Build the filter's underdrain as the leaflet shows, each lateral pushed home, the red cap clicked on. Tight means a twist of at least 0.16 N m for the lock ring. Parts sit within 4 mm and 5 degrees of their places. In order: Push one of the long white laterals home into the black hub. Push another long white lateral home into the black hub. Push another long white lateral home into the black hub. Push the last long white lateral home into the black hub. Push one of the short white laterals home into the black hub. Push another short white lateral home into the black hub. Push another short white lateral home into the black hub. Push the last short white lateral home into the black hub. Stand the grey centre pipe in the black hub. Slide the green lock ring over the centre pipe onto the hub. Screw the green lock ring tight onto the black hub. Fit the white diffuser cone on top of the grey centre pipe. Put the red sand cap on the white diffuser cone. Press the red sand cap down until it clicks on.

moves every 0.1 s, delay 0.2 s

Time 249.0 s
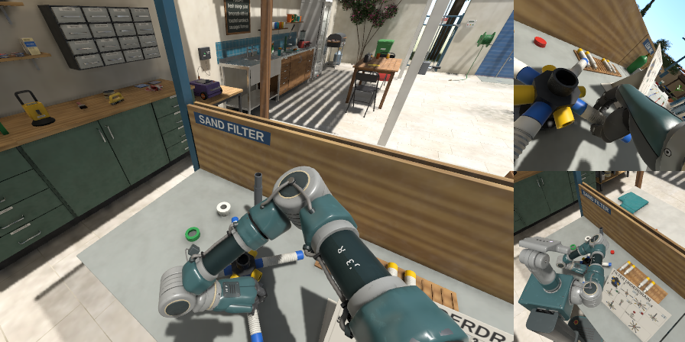C538 R492651305524597504595476518026t512525624i523566626m506567626r490543556l478541551e520567316

Ri500503500m500502500
Rt500499500r500499502l500499501
Rt501501500r500498504l501498505
R500498499500501500500r500499503l500499504
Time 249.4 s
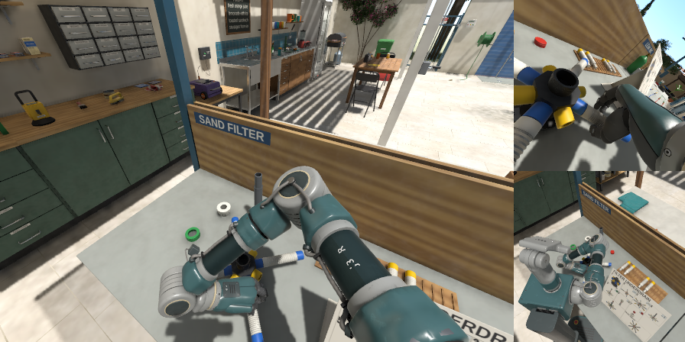C538 R492650305524597504595476518032t513523624i523570626m506570626r490543556l478541551e520567316

R501491500500503500500i501499499r500499506l500499503
R505483502500508501500l500499504
R514478507500520501500r500499505l501499504
R524477511500532502500t501501500r500500502
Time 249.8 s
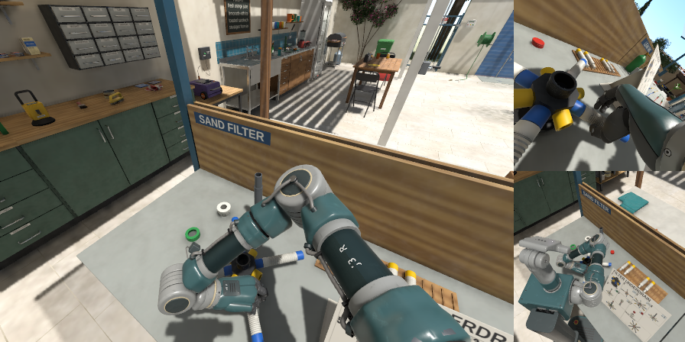C538 R493648305524597503596476515030t514524624i523569625m506570626r490541562l478539555e521566316

R532482515500543502500r500500501e551492504
R536488517501549503500r500500501e552484502
R537493517502551502500l500500501e553485498
R536495517502552502500e559492493
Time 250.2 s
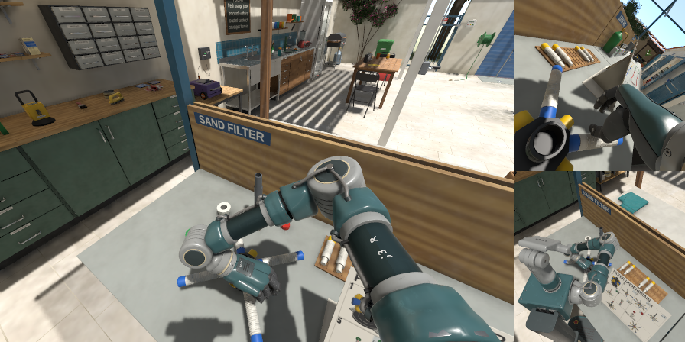C538 R503641309520598493593479469030t515524624i524569625m506570626r490540565l479539559e536563317

R536496516502552502500e561499488
R537500516503551502500e562502483
R537500516503551501500e562506477
R537502515503551500500e559508473
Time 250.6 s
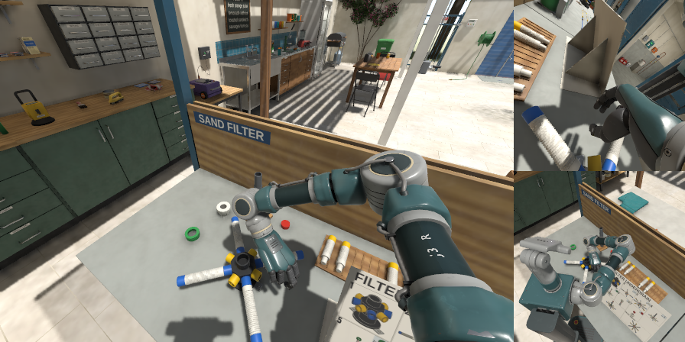C538 R518638316508599485549483414030t515524624i524569625m506570626r490540566l479539560e559558314

R536501515503551500500e557504468
R536503514504551499500e551502467
R536503515503551499500e548500463
R536503515503551498500
